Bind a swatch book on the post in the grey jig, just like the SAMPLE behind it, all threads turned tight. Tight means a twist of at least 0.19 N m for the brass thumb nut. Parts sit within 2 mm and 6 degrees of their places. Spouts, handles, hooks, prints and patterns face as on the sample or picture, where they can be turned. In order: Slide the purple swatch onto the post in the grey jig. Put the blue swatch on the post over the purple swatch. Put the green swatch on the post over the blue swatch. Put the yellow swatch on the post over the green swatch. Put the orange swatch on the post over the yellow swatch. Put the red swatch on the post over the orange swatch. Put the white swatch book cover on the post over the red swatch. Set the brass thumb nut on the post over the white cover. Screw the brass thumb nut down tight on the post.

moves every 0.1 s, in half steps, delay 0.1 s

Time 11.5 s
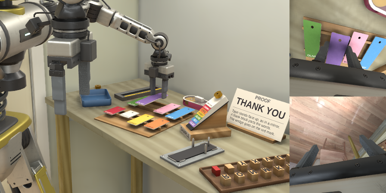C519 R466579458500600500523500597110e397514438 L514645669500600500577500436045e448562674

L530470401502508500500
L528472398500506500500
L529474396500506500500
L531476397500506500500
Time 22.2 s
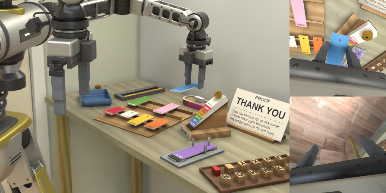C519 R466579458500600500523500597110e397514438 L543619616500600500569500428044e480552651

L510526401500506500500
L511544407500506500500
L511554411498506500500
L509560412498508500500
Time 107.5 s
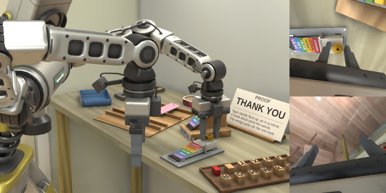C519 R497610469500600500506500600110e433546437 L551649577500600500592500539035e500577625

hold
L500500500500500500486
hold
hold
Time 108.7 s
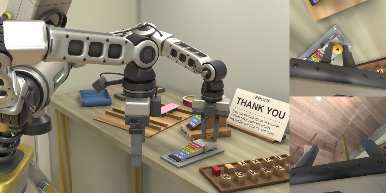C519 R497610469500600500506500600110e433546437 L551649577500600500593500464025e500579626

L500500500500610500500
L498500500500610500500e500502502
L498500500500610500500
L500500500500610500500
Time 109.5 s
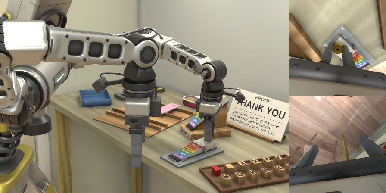C519 R497610469500600500506500600110e433546437 L551649577500600501464500407025e500583627

L500500502500610500500
L500500502500610500500e502500498
L500500500500610500500
L500500500500610500500
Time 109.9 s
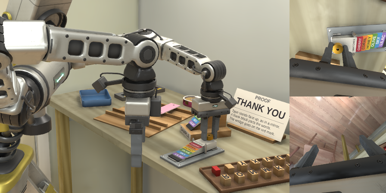C519 R497610469500600500506500600110e433546437 L551649577500600500403500474025e500584628

L500500500500610502500
L500500502500610500500
L500500500500610500500
L500500500500610500500
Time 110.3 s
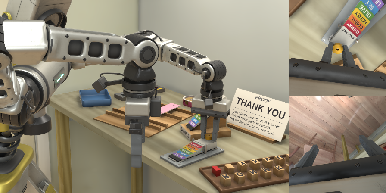C519 R497610469500600500506500600110e433545437 L551649577500600500416500554025e500586628

L500500500500610500500
L500500500500610500500
L500500500500610500500
L500500500500610500500e502498496
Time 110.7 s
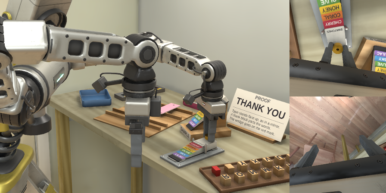C519 R497610469500600500506500600110e433545437 L551649577500600500484500599025e500587628

L500500500500610500500
L500500500500602500500
L500500500500562500500
L500500500500522500500
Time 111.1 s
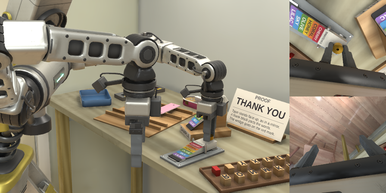C519 R497610469500600500506500600110e433546437 L551649578500600500556500583025e500588628

hold
hold
L500500500500500500510
hold
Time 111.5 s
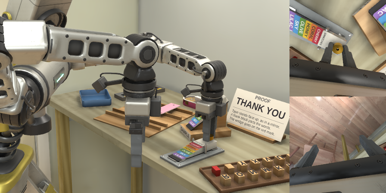C519 R497610469500600500506500600110e433546437 L551649578500600500560500580025e500588628

hold
hold
L500500500500494500500
L500500500500464500500
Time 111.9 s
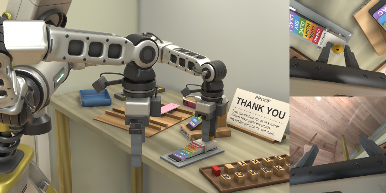C519 R497610469500600500506500600110e433545437 L551649578500600500559500580035e500588628

L500500500500432500500
L500500500500418500500
L500500500500416500500
L500500500502414500500
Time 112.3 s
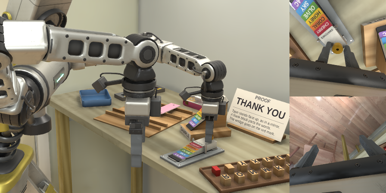C519 R497610469500600500506500600110e433545437 L551650578500600500513500599035e500588628

L500500500500414500500e500490498
L500500500500416500500
L498498498500422500525
L491486493500450500500
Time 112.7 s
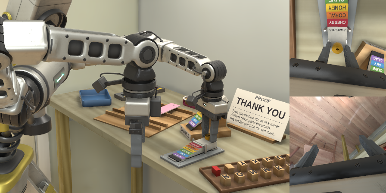C519 R497610469500600500506500600110e433546437 L551649578500600500451500587035e500586628

L480476484
L461476470
L448486459
L451498463
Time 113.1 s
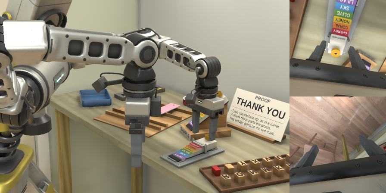C519 R497610469500600500506500600110e433546437 L545645573500600500439500579060e500584628

L463512472
L480540484
L493562493
L498550500
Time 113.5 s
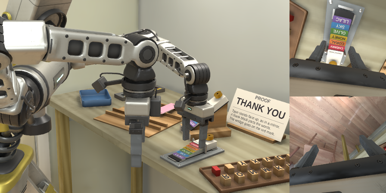C519 R497610469500600500506500600110e433546437 L538651567500600500439500579060e500585628

L500522502
L502506500
hold
L500500500
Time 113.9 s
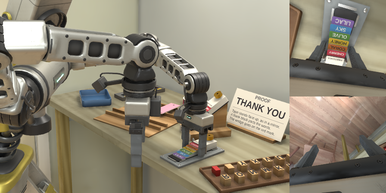C519 R497610469500600500506500600110e433546437 L538656567500600500439500579060e501588628

L500500500500500500484
hold
L500500500
hold
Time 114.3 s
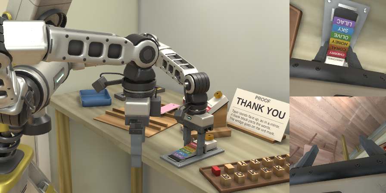C519 R497610469500600500506500600110e433546437 L538656567500600500439500579045e501588628

hold
hold
L500500500500500500510
hold
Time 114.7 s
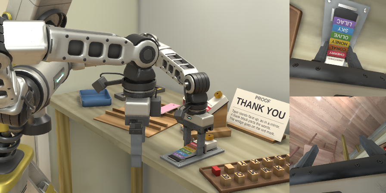C519 R497610469500600500506500600110e433546437 L538656567500600500439500579045e501588628

hold
hold
L500480500
L502444502
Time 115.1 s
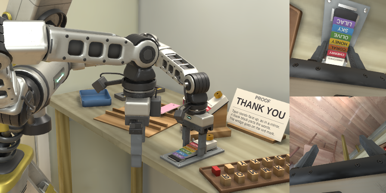C519 R497610469500600500506500600110e433546437 L538656567500600500439500579056e501588627

L509436507
L520460516
L537488530
L552504541
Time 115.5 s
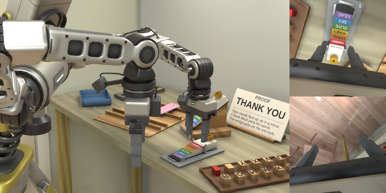C519 R497610469500600500506500600110e433546437 L542645570500600500439500579056e500583628

L550516539500500500480
L535524528
L519522514500476500500
L508512505500432500500e503496494
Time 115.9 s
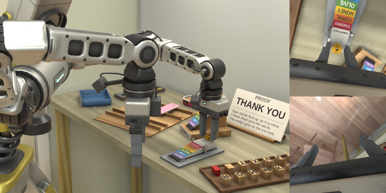C519 R497610469500600500506500600110e433546437 L551649577499600500437500578036e500586628

L502504500502404500500
L500498500502396498500
L500498500500394498500
L500500500500392500500
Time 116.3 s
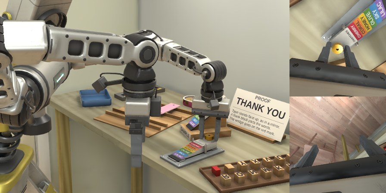C519 R497610469500600500506500600110e433546437 L551649577500600501402500518036e500585627

L500500500500392500500
L500500500500394500500
L500500500500394500500
L500500500500394500500e500488496
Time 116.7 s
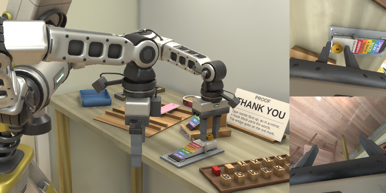C519 R497610469500600500506500600110e433546437 L551649577500600500419500441036e500584627

L500500500500394500500
L500500500500394500500
L500500500500394500500
L500500500502394500500
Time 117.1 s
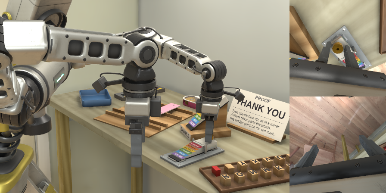C519 R497610469500600500506500600110e433546437 L551649577500600500487500401036e500583627

L500500500502394500500
L500500500500394500500
L500500500500394500500e498486496
L500500500500392500500
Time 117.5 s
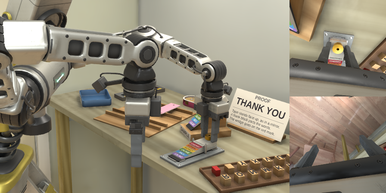C519 R497610469500600500506500600110e433546437 L551650578500600500562500422036e500581627

L500498500500392500500
L500500500500394500500
L500500500500394500500
L500500500500394500500
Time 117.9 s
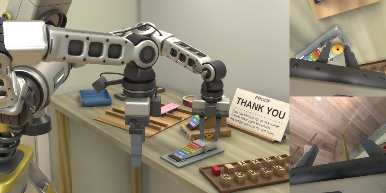C519 R497610469500600500506500600110e433546437 L551649578500600500600500492036e500579626

L500500500502418500500
L500500500500460500500
hold
hold
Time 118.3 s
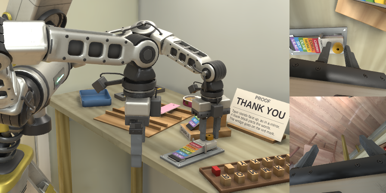C519 R497610469500600500506500600110e433546437 L551649578500600500592500539036e500577625

hold
L500500500500502500486
hold
hold
hold
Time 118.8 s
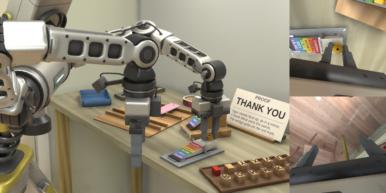C519 R497610469500600500506500600110e433546437 L551649578500600500592500538026e500577625

L500500500500522500493
L500500500500564500504
L500502500500592500500
L500502500500602500500
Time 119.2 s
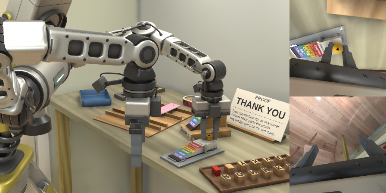C519 R497610469500600500506500600110e433546437 L551649578500600500600500507026e500578626

L500502500500602500500
L500502500500602500500
L500502500500602500500e500500500
L500502500500604500500
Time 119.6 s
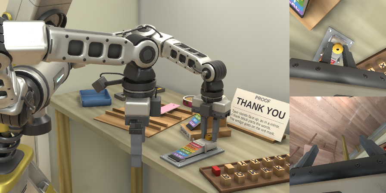C519 R497610469500600500506500600110e433546437 L551649577500600500576500435026e500581626

L498502500500604500500
L498502500500602500500
L500502500500578500500
L500502500500538500500
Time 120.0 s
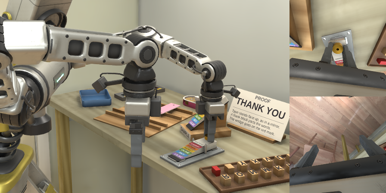C519 R497610469500600500506500600110e433546437 L551649577500600500511500401026e500582627

hold
hold
L500502500500542500500
L500502500500586500500
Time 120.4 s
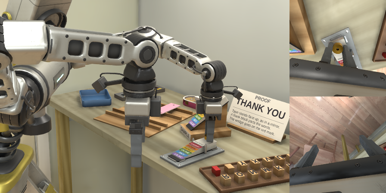C519 R497610469500600500506500600110e433546437 L551649577500600500497500400026e500582627

L500502502500602500500
L500502502500602500500
L500502502500602500500
L500502502500602500500
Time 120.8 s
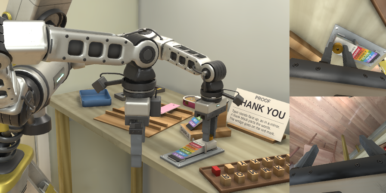C519 R497610469500600500506500600110e433546437 L551649577500600500436500423026e500584627

L500502502500602500500
L500502502500602500500
L500502502500602500500e500498500
L500502502500596500500
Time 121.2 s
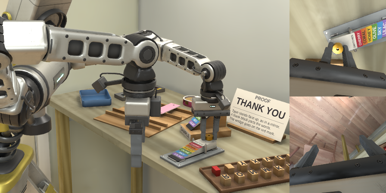C519 R497610469500600500506500600110e433546437 L551650577500600500400500500026e500586628

L500502500500560500500
hold
hold
L500502502500500502500
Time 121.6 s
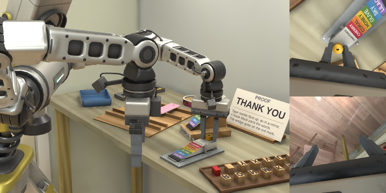C519 R497610469500600500506500600110e433546437 L551650577500600500407500536026e500585628

hold
hold
L500502500500540500500
L500504500500580500500
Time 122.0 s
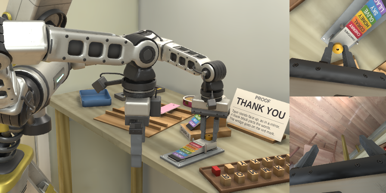C519 R497610469500600500506500600110e433546437 L551650577500600500408500540026e500585628

L500502500500594500500
L500502502500596500500
L500502502500598500500
L500502500500598500500
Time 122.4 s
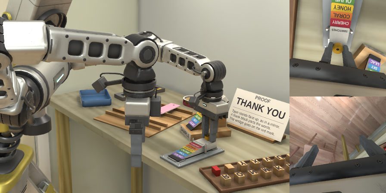C519 R497610469500600500506500600110e433546437 L551650577500600500457500590026e500587628

L500502500500596500500
L500502500500596500500
L500502500500596502500
L500502500500590502500e500500498
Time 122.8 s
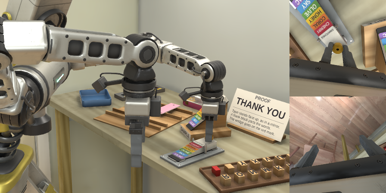C519 R497610469500600500506500600110e433546437 L551650578500600500528500596026e500588628

L500502500500556500500
L500502500500520500500
hold
hold
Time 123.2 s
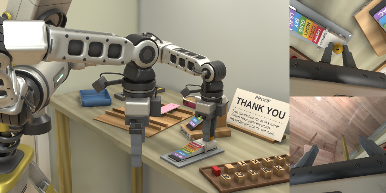C519 R497610469500600500506500600110e433545437 L551650578500600500559500581026e500588628

L500502500500502500510
hold
hold
hold
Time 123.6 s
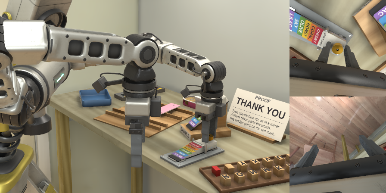C519 R497610469500600500506500600110e433546437 L551650578500600500559500580036e500588628

L500500498500492500500
L500500500500454500500
L500500500500412500500
L500498500500394500500
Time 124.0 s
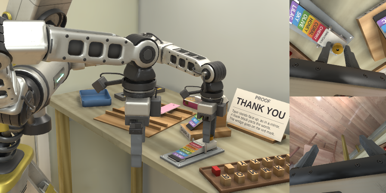C519 R497610469500600500506500600110e433545437 L551650578500600500538500592036e500588628

L500498500500392500500
L500498500500392500500e500490498
L500498500500400500500
L500498500500438500500
